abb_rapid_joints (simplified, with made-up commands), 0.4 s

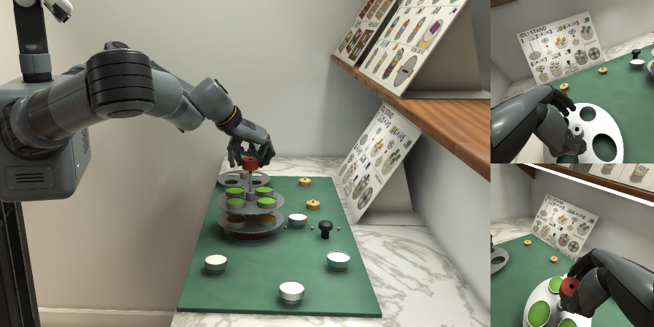R joints 103 73 -99 132 58 -50 104, 538 -31 208, 1 33 -95, 100 0 1, 34, tips 17 21 123, 26 71 125, 6 71 125, -14 43 56. L joints 86 95 -105 110 111 -23 15, 578 327 85, -6 -34 -94, -98 17 0, 55, tips 16 -11 124, 27 -83 125, 6 -83 125, -13 -40 67. Torso joints 652. Base. Camera 344 -1139 561, 15 94 -31, 99 -16 0
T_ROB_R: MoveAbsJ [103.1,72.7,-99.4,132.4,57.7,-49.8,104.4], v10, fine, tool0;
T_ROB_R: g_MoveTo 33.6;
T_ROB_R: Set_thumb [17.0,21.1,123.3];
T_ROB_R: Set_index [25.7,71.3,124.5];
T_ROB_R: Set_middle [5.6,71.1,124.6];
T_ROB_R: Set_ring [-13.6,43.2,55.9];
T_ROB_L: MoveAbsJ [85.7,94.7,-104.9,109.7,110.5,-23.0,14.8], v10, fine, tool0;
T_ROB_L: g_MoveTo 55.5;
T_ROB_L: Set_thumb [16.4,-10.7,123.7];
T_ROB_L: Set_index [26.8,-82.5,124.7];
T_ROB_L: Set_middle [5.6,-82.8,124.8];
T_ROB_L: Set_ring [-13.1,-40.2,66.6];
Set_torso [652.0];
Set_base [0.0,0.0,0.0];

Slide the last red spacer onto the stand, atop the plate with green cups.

T_ROB_R: MoveAbsJ [102.4,72.4,-99.6,132.4,56.5,-49.6,105.0], v20, fine, tool0;
T_ROB_R: g_MoveTo 18.2;
T_ROB_R: Set_thumb [18.1,33.6,121.1];
T_ROB_R: Set_index [25.7,65.0,123.3];
T_ROB_R: Set_middle [5.6,64.9,123.0];
T_ROB_R: Set_ring [-13.5,43.3,55.8];
T_ROB_L: MoveAbsJ [85.7,94.7,-104.9,109.7,110.4,-23.0,14.9], v10, fine, tool0;
T_ROB_L: g_MoveTo 55.6;
T_ROB_L: Set_thumb [16.3,-11.0,123.7];
T_ROB_L: Set_index [26.5,-82.5,124.7];
T_ROB_L: Set_middle [5.6,-83.0,124.8];
T_ROB_L: Set_ring [-13.3,-40.1,65.9];
Set_base [0.2,0.0,0.0];
